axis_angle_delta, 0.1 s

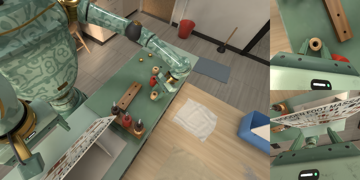R 475 -182 1191, 0 0 -100, 0 -100 0, 80. L 562 254 912, -26 -49 -83, -87 48 -1, 38. Base. Camera 678 -137 1552, -29 47 -84, 82 58 4

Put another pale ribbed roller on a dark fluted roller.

right position: 0.0 0.0 0.0; rotation: 0.20 -0.97 -0.11 0.1
left position: 0.0 -0.2 1.5; rotation: 0.17 0.26 0.95 0.5; gripper: 0.0
base: 0.0 0.0 0.0
